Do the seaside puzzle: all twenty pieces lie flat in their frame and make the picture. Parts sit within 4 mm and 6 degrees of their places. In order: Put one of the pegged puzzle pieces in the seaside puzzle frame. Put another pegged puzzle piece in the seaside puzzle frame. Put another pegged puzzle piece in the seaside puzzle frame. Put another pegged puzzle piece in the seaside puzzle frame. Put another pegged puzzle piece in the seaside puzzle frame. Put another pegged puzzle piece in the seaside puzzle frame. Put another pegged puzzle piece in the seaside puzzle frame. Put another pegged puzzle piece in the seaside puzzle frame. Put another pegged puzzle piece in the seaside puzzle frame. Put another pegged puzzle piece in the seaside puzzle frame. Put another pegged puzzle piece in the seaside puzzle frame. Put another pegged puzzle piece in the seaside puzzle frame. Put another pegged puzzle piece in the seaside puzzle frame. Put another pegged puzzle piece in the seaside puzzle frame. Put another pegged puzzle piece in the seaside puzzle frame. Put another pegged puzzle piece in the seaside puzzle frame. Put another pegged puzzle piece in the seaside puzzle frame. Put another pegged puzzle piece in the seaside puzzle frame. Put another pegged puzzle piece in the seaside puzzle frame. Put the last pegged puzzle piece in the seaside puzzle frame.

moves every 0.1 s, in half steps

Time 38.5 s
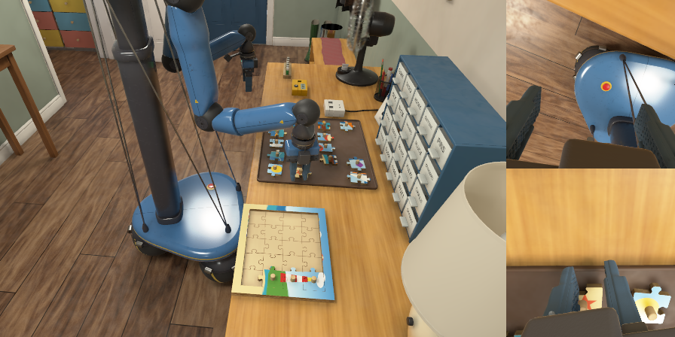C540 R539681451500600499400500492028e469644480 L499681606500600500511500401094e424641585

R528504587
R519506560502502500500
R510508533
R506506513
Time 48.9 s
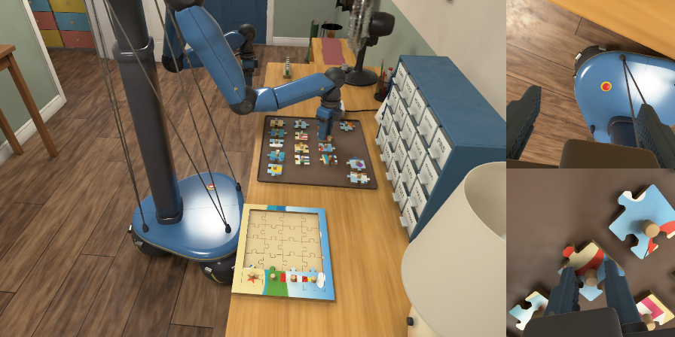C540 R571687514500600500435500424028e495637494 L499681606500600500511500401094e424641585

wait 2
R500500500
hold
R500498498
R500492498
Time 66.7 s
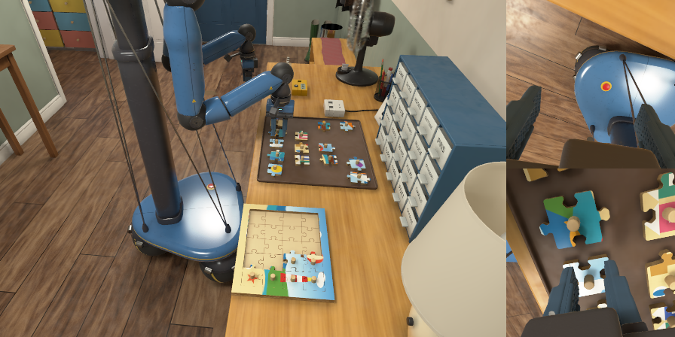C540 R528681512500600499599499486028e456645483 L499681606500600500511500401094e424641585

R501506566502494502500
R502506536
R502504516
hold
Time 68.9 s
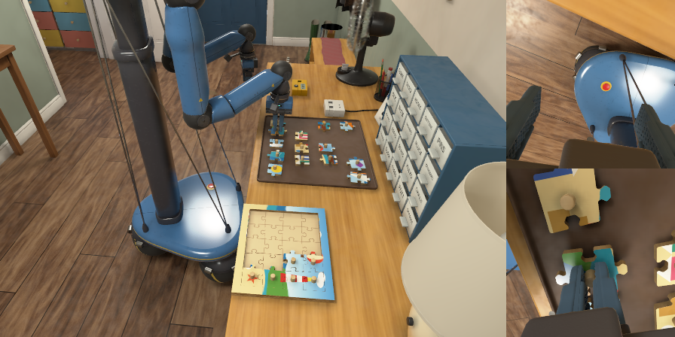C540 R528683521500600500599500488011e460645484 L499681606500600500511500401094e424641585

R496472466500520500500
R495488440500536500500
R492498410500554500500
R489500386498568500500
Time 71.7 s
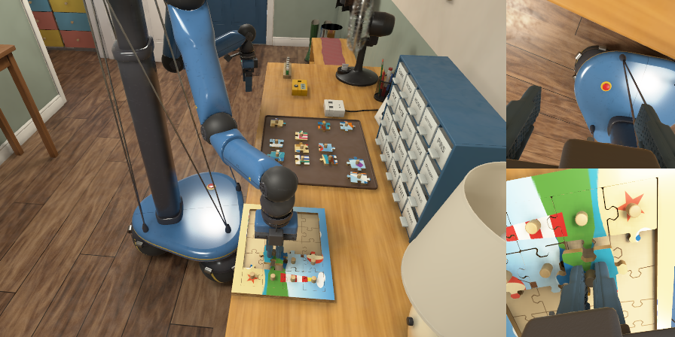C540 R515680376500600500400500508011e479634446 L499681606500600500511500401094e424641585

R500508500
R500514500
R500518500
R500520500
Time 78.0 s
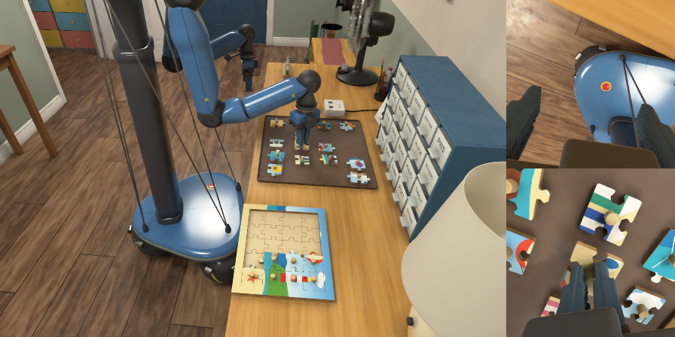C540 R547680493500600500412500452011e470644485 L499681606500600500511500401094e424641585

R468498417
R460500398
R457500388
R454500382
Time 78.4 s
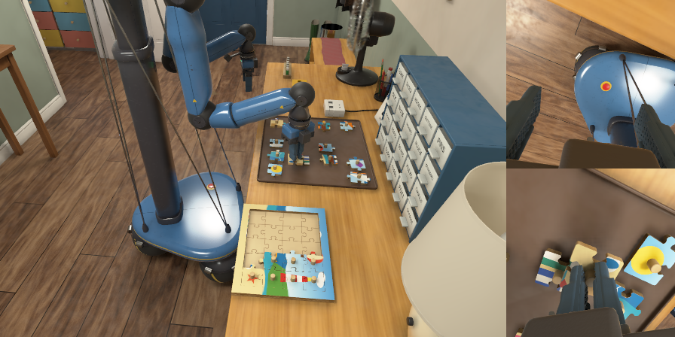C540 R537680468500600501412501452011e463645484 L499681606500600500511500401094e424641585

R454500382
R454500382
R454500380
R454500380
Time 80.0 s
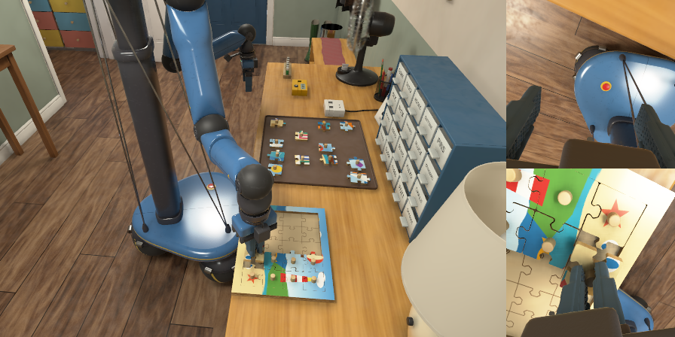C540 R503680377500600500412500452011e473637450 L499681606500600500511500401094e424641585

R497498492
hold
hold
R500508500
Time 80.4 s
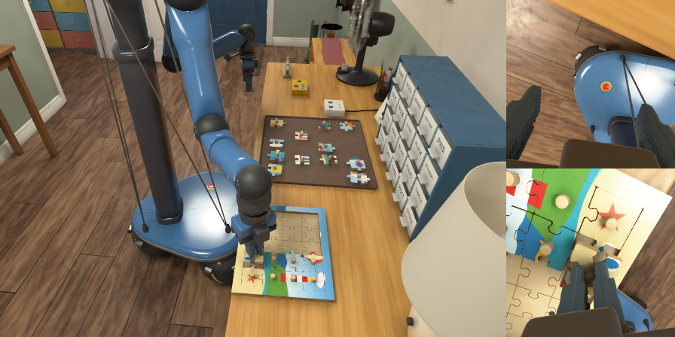C540 R502680377500600500412500452011e473637450 L499681606500600500511500401094e424641585

R500516500
R500520502
R500520502
R500518500
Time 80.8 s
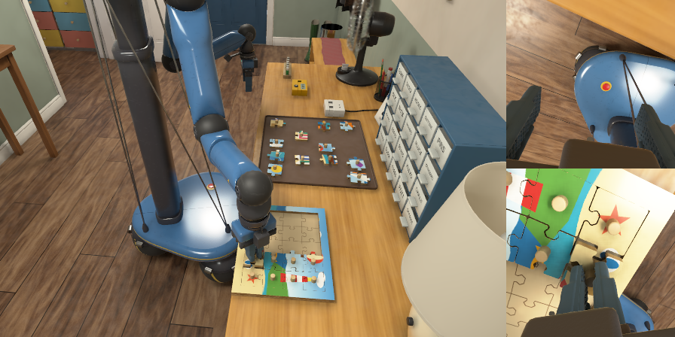C540 R502684377500600500412500452011e473637450 L499681606500600500511500401094e424641585

R500516500
R500512500
R500508500
R500504500
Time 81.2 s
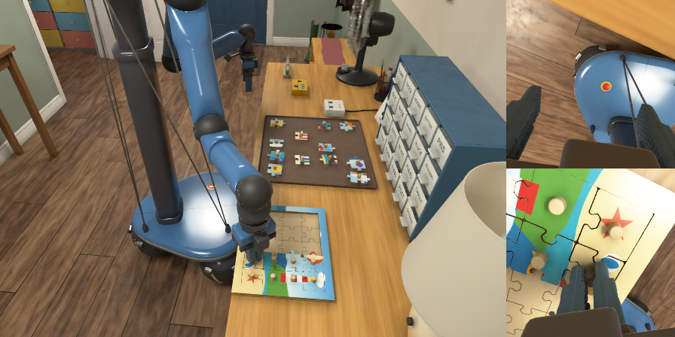C540 R502687377500600500412500452011e473637451 L499681606500600500511500401094e424641585

hold
hold
R500500500500500500517
hold
hold
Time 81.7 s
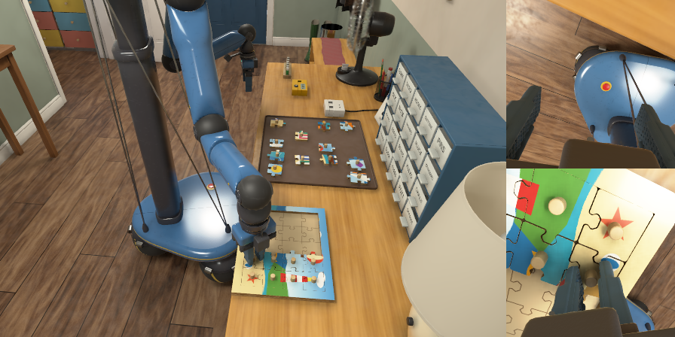C540 R502687377500600500412500452026e473637451 L499681606500600500511500401094e424641585

hold
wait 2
R500496500
R500488500
R502478504
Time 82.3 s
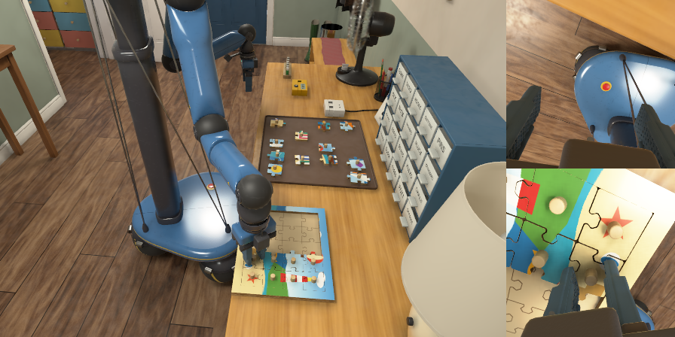C540 R502686377500600500412500452028e473637451 L499681606500600500511500401094e424641585

R506472513
R518478532
R533488557
R545496581
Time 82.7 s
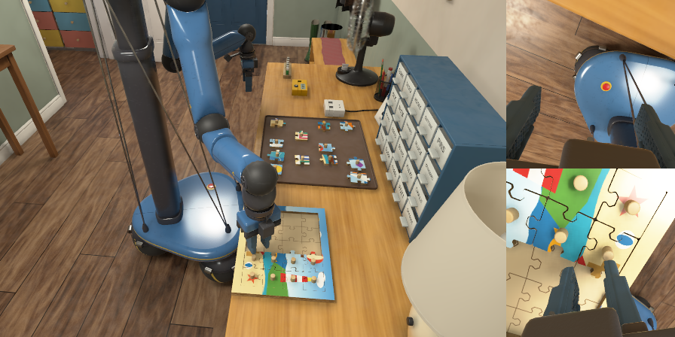C540 R506681384500600499412500452028e473639455 L499681606500600500511500401094e424641585

R556500600
R563500612
R565500615
R563500616
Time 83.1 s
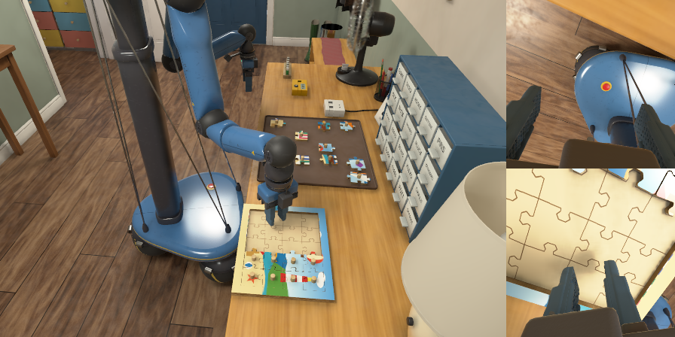C540 R520681407500600499412499452028e472643469 L499681606500600500511500401094e424641585

R563500616
R565500615502498500500
R565500615
R565502615
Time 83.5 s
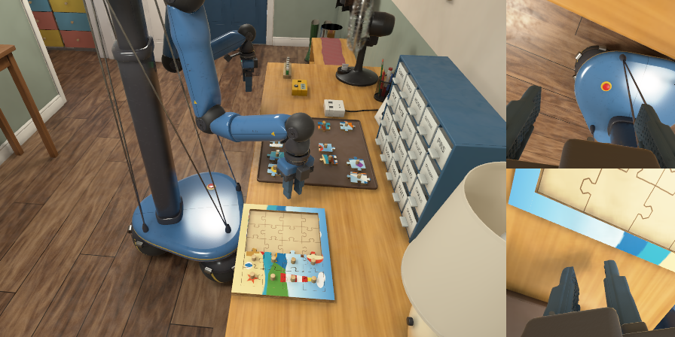C540 R534681433499600499412499452028e470644477 L499681606500600500511500401094e424641585

R565500615
R565500615
R567500615
R567500615
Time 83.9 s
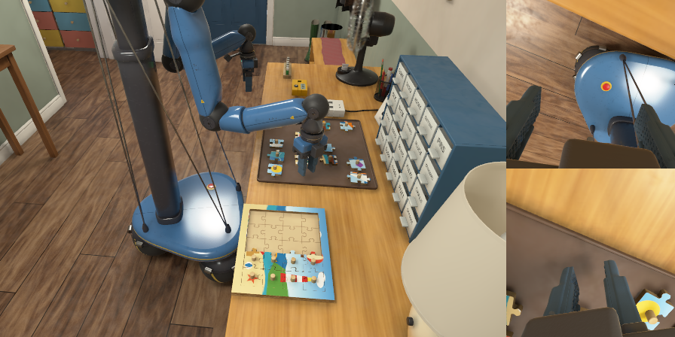C540 R548681458499600499412499452028e474644480 L499681606500600500511500401094e424641585

R567500615
R567498613
R565498613
R558500602
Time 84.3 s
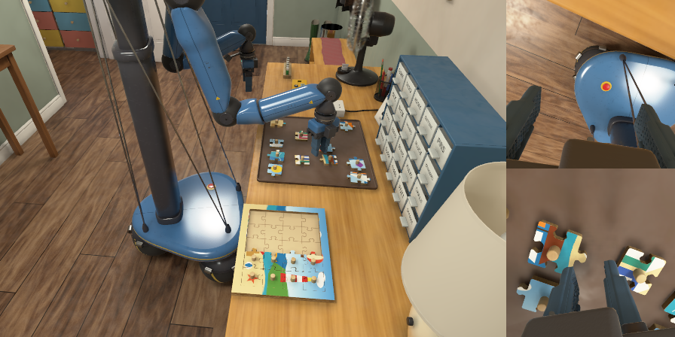C540 R562681483499600499412499452028e484641484 L499681606500600500511500401094e424641585

R548502583
R535504556
R519506530
R510504513
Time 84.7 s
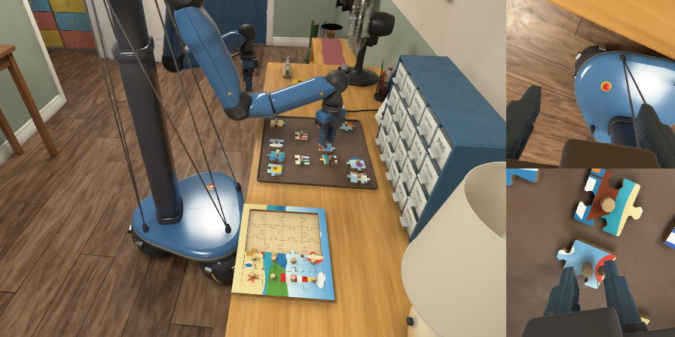C540 R569682497500600499412499452028e492639488 L499681606500600500511500401094e424641585

hold
hold
hold
R500506498
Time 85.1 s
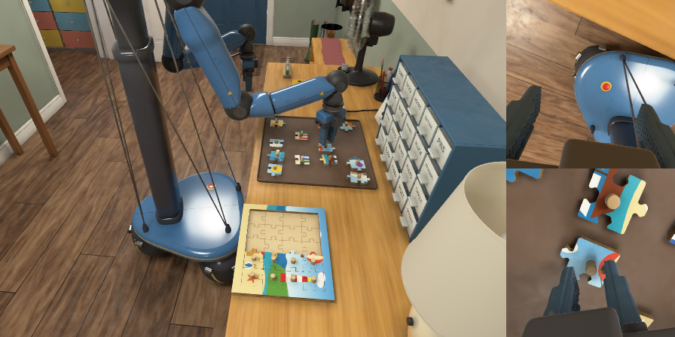C540 R570683497500600500412500452028e492639488 L499681606500600500511500401094e424641585

R500514498
R500518500
R500516500
R500514500
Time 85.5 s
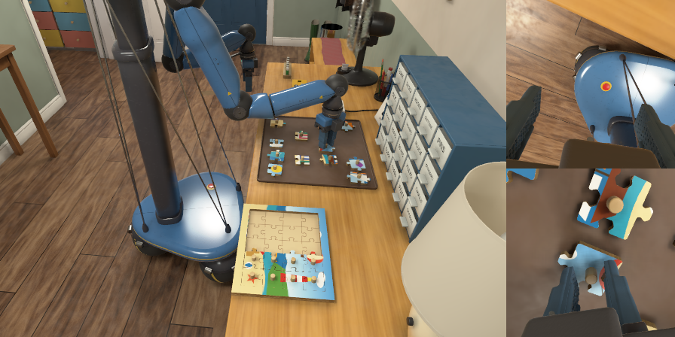C540 R570686497500600500412500452028e491639488 L499681606500600500511500401094e424641585

R500508500500500500472
R500504500
hold
hold
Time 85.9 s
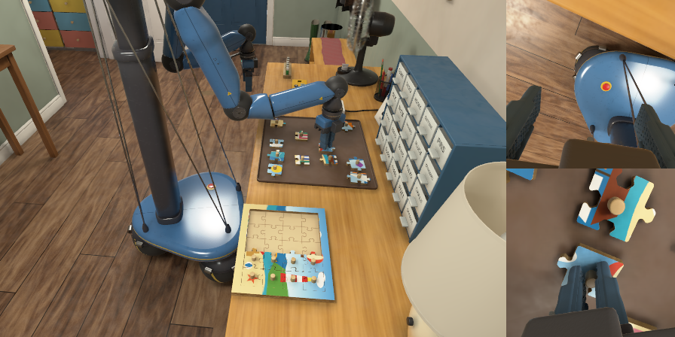C540 R570687497500600500412500452011e491639488 L499681606500600500511500401094e424641585

hold
hold
R500498500
R500490500
R500482500
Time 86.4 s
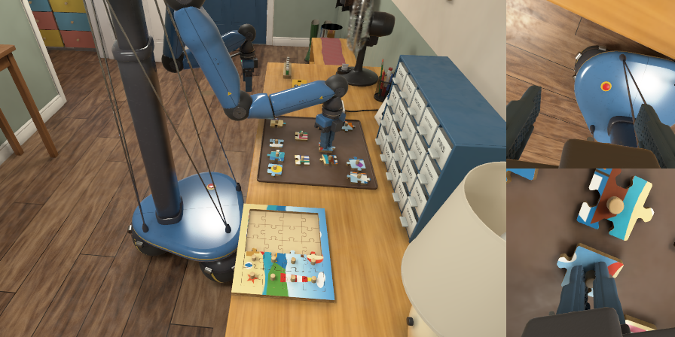C540 R570686497500600500412500452011e491639488 L499681606500600500511500401094e424641585

R498470496500498500500
R497462488500496500500
R492472467500488500500
R486488443500476500500
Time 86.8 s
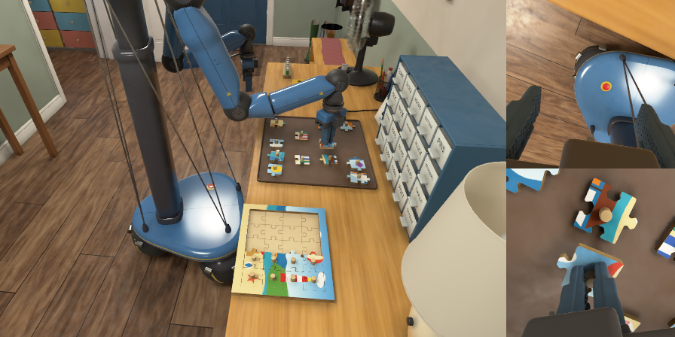C540 R568680492500600500416500446011e491639487 L499681606500600500511500401094e424641585

R476498414500464500500
R472500392500456500500
R471500383500452500500
R468500377498450500500
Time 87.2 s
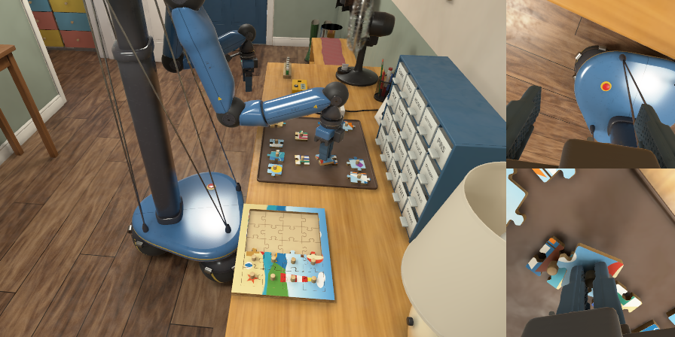C540 R562680468501600501439501421011e486641481 L499681606500600500511500401094e424641585

R468500375498450500500
R468500377498450500500
R468500375498450500500
R468500375498448502500
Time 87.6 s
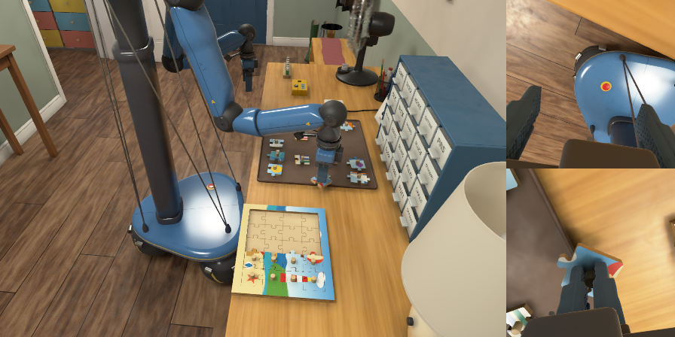C540 R555680441500600501474501404011e484641474 L499681606500600500511500401094e424641585

R468500375498448502500
R468498375498450500500
R468498375498450498500
R468500375498448500500
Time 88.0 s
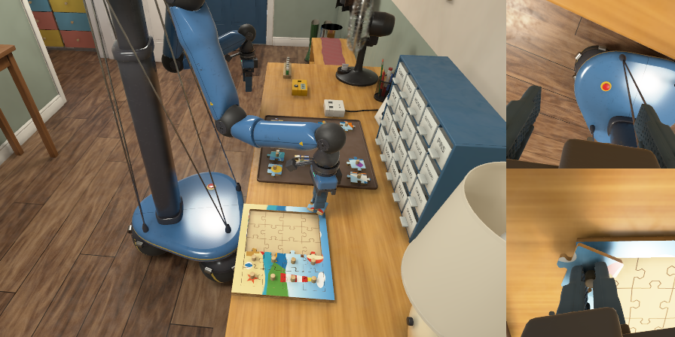C540 R548680414500600501512501401011e487638464 L499681606500600500511500401094e424641585

R468500377496450500500
R471498383498452500500
R477498400498460500500
R481498422498470500500
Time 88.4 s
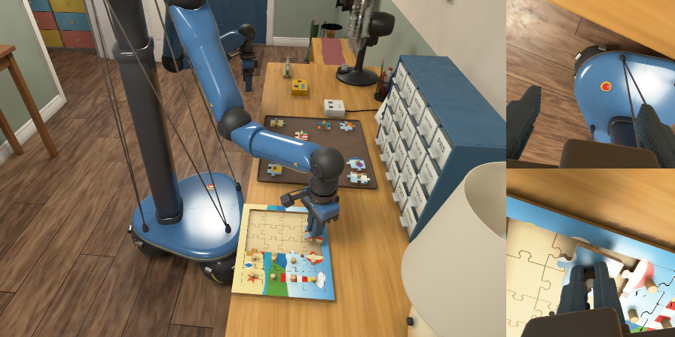C540 R542680390500600501544501410011e490633451 L499681606500600500511500401094e424641585

R489498453498480500500
R496498478498490500500
R499498492
hold
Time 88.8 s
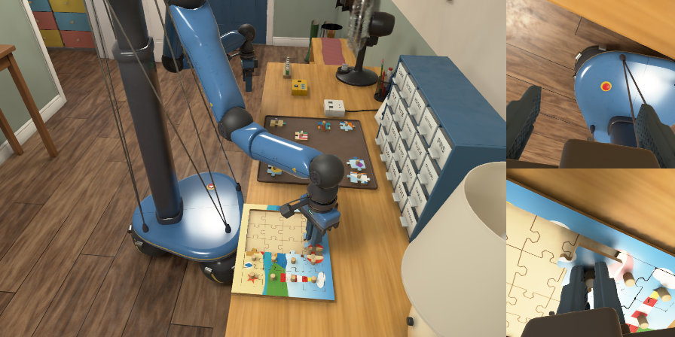C540 R541680385500600500550500413011e491631447 L499681606500600500511500401094e424641585

hold
hold
R500508500
R500516500
R500520500
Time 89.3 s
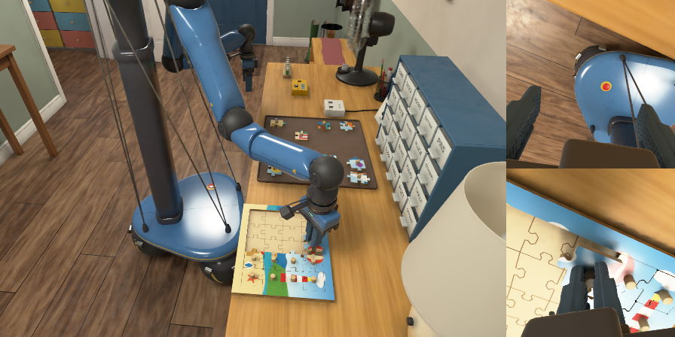C540 R541682385500600500550500413011e491631447 L499681606500600500511500401094e424641585

R500520500
R500518500
R500514500
R500512500
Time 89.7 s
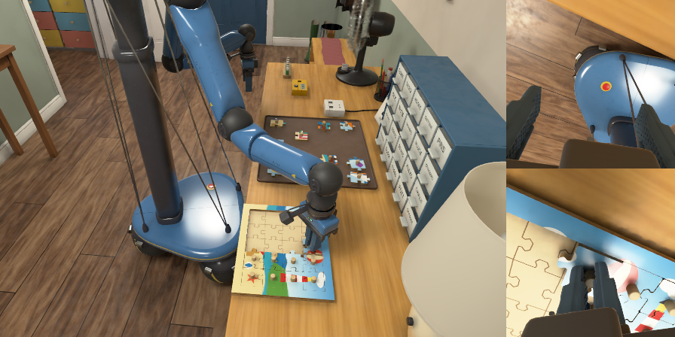C540 R541686385500600500550500413011e490631447 L499681606500600500511500401094e424641585

R500510500
hold
hold
R500500500500500500517
hold
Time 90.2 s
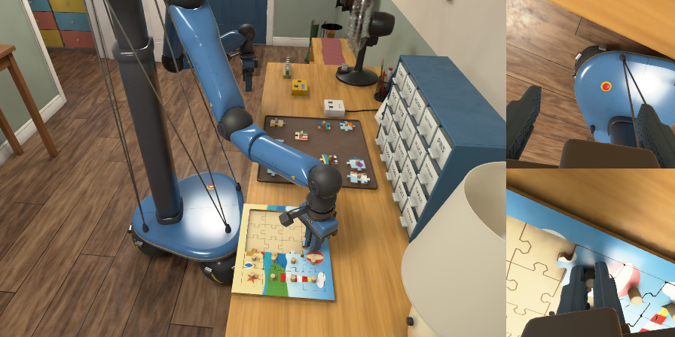C540 R541687385500600500550500413011e490631447 L499681606500600500511500401094e424641585

hold
hold
hold
hold
R500498500
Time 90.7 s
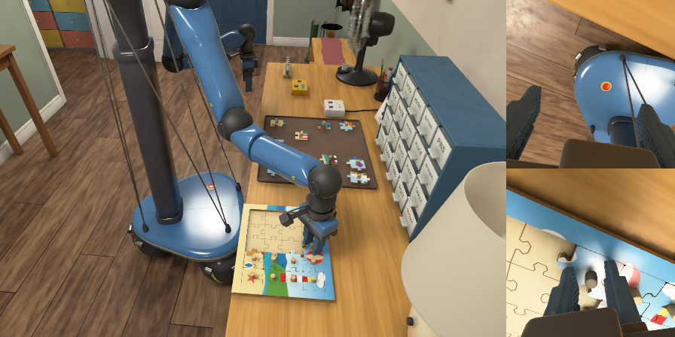C540 R541687385500600500550500413028e490631447 L499681606500600500511500401094e424641585

R500490500
R500482502
R503476510
R506474521500502500500
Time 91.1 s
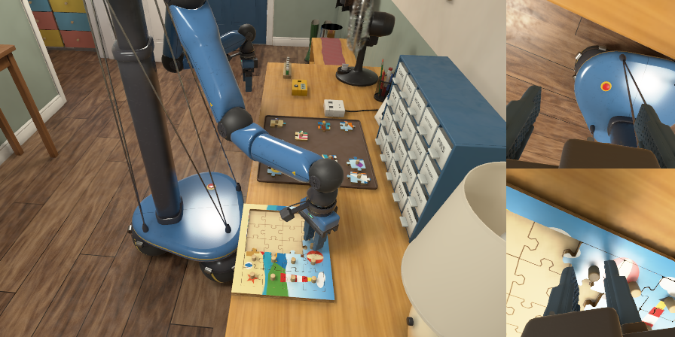C540 R541683387500600500550500413028e490631448 L499681606500600500511500401094e424641585

R517482544500506500500
R526494570500510500500
R535500593500512500500
R540500608502514500500
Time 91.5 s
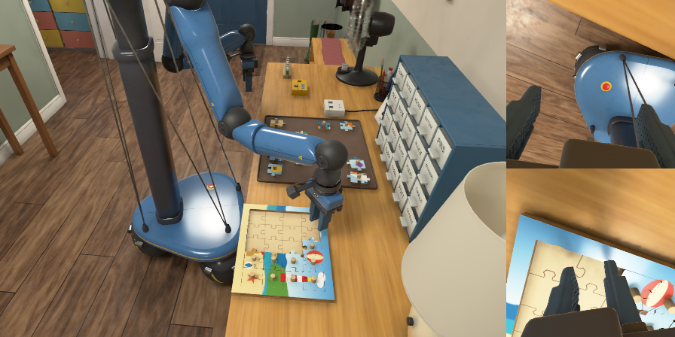C540 R547681401500600499544500410028e490635456 L499681606500600500511500401094e424641585

R543500616502514500500
R546500618500514500500
R545500616500514500500
R543500616502514500500
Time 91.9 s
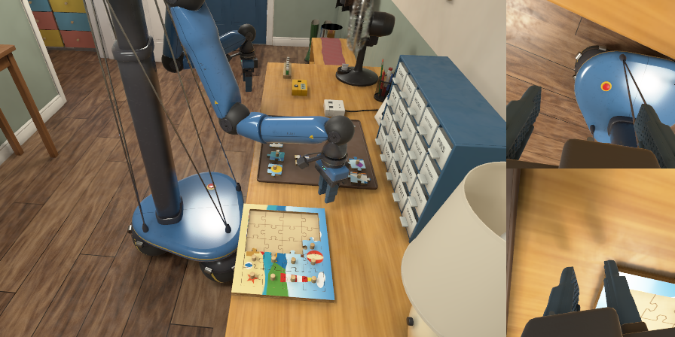C540 R558681429500600499533499406028e489638467 L499681606500600500511500401094e424641585

R543500616502514500500
R546500618502514500500
R546500618502514500500
R545500616502514500500
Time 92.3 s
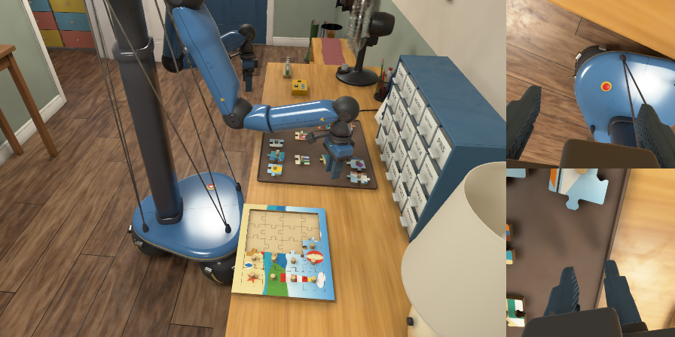C540 R567681455499600500522500403028e491639475 L499681606500600500511500401094e424641585

R545500616502514498500
R545498616500514498500
R546498618500514500500
R546498618502514500500
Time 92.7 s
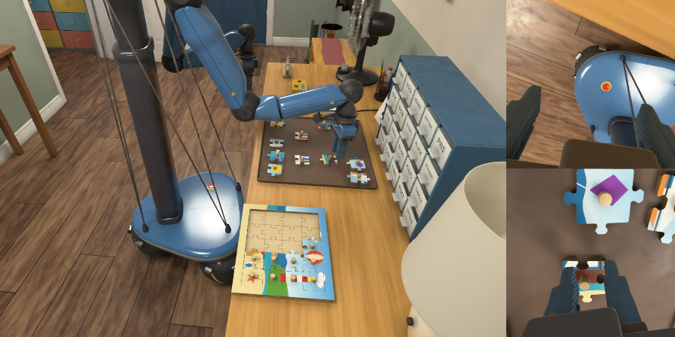C540 R577681481500600499512499401028e497637482 L499681606500600500511500401094e424641585

R545500616502514500500
R545500616502514500500
R545498616502514500500
R545498616502514498500
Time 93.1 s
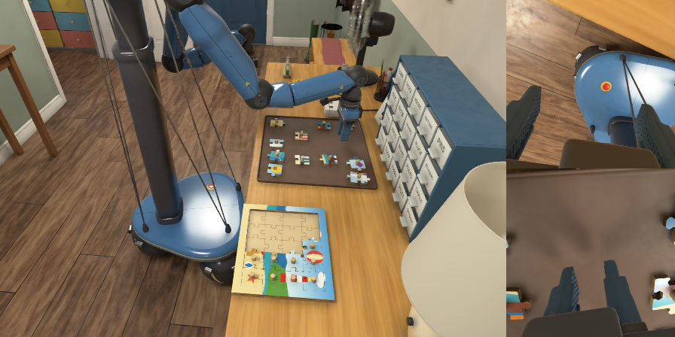C540 R587681507499600500501500400028e507631492 L499681606500600500511500401094e424641585

R543498614502514498500
R543498610502514500500
R537500592500512500500
R528502571500508498500
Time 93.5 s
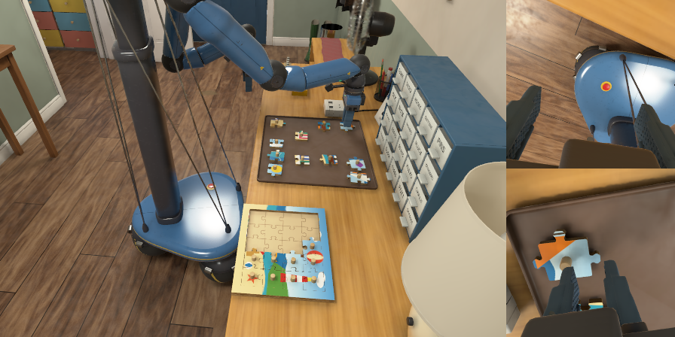C540 R595682529499600499491499400028e518621503 L499681606500600500511500401094e424641585

R517504542502504498500
R508504519
R503502506
hold
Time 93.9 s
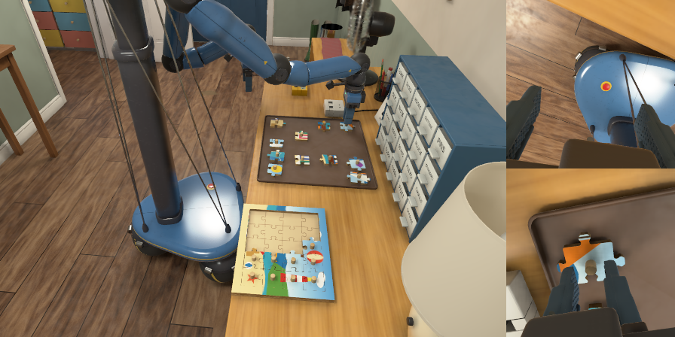C540 R597682533500600500490500401028e522617506 L499681606500600500511500401094e424641585

hold
hold
R500508500
R500514500
R500516500
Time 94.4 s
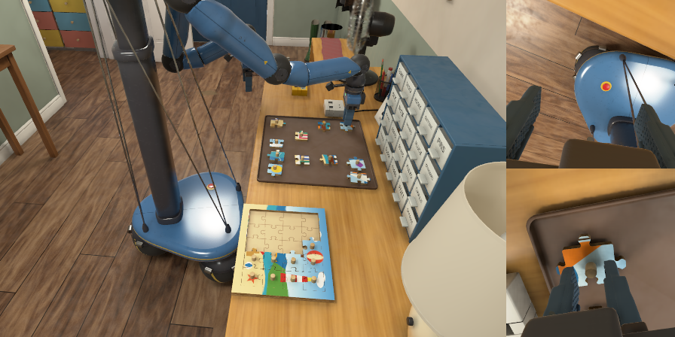C540 R597684533500600500490500401028e522617506 L499681606500600500511500401094e424641585

R502516500
R500514500
R500508500500502500472
R500504500
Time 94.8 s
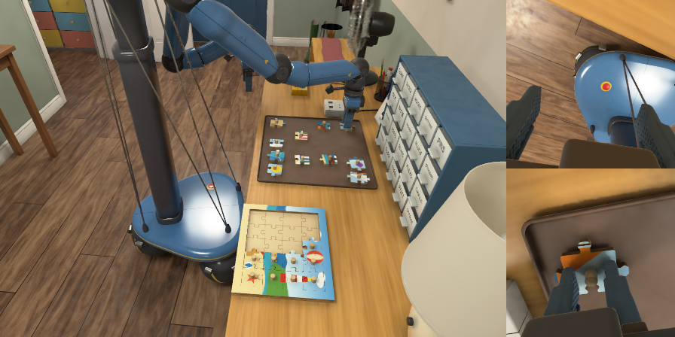C540 R597687533500600500489500401028e522616507 L499681606500600500511500401094e424641585

R500500500500500500500
hold
hold
hold
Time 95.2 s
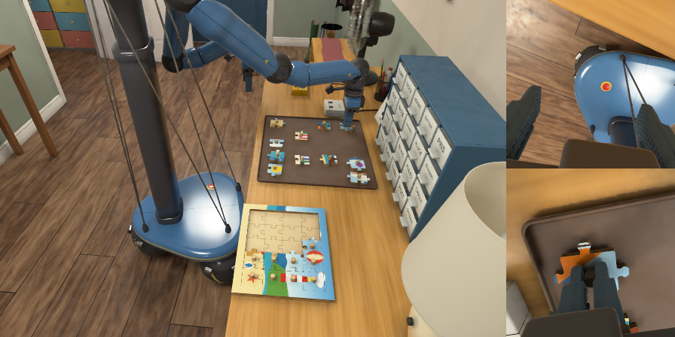C540 R597687533500600500489500401011e522616507 L499681606500600500511500401094e424641585

hold
R498492498
R498482498
R500470496500498500500
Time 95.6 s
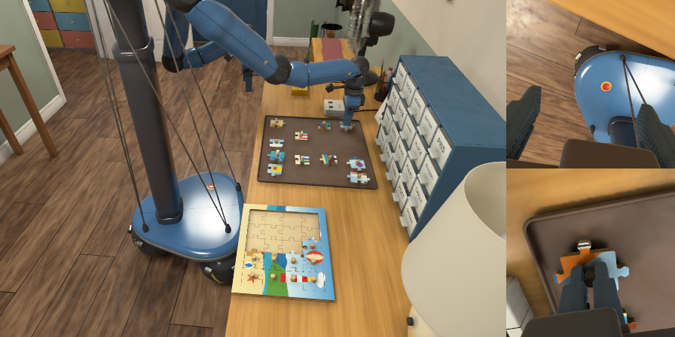C540 R597685533500600500489500401011e522617506 L499681606500600500511500401094e424641585

R495462491500496500500
R484472470500490500500
R474488445500484500500
R463498418500474500500
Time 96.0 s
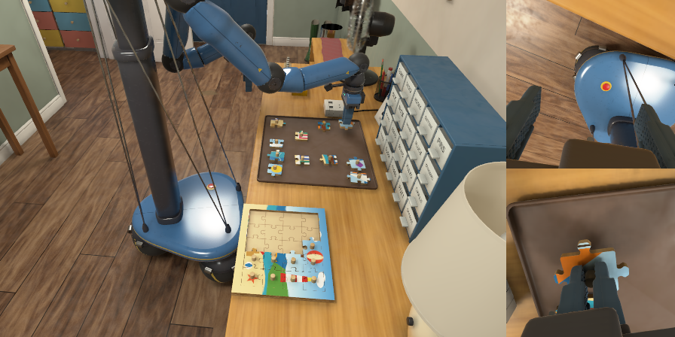C540 R593680524501600500499500400011e517622502 L499681606500600500511500401094e424641585

R452500397500466502500
R445502385498464502500
R444502382498462500500
R444502380498462500500
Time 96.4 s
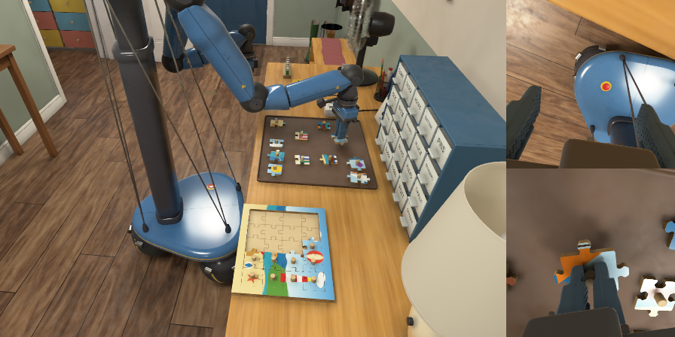C540 R582680502501600501524500403011e504633491 L499681606500600500511500401094e424641585

R444500380498462500500
R444500380498462502500
R444502380498462502500
R444502380498462500500
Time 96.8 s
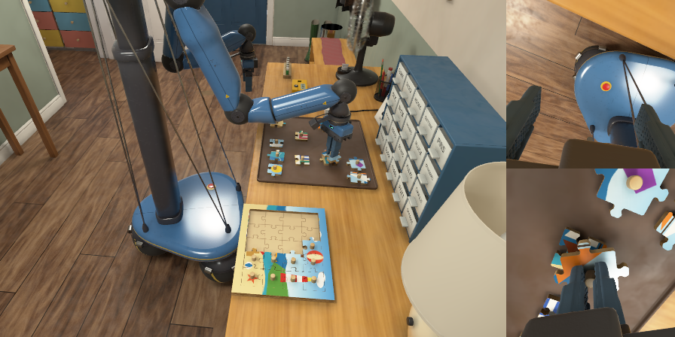C540 R569680473500600500554500416011e492639482 L499681606500600500511500401094e424641585

R442500380498462500500
R444500380498462500500
R444500380498460500500
R444500380498460502500
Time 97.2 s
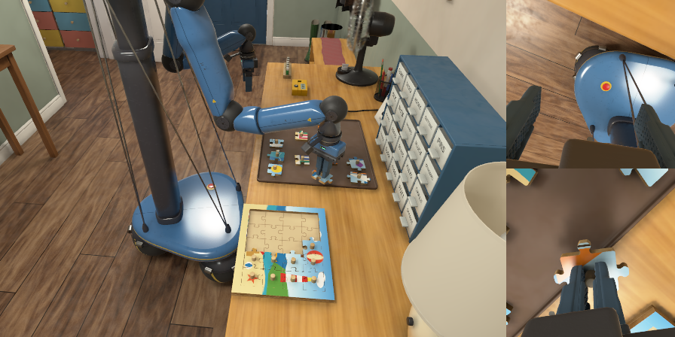C540 R556680446501600500576500435011e484641476 L499681606500600500511500401094e424641585

R444502380498462502500
R444502378498462500500
R444500378498462500500
R444500380498462500500
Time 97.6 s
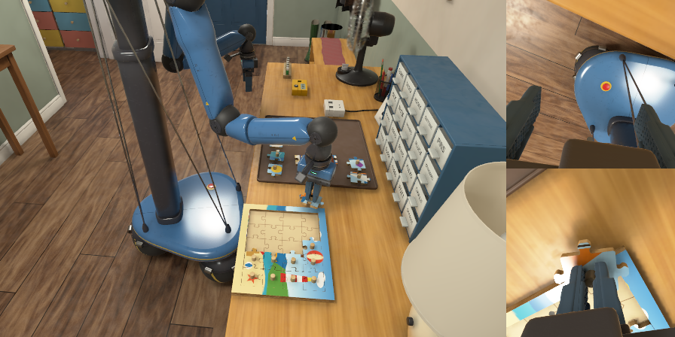C540 R544680420501600500591500459011e482640468 L499681606500600500511500401094e424641585

R446500379498462500500
R446500379498462502500
R449500385498464502500
R455500404498470500500
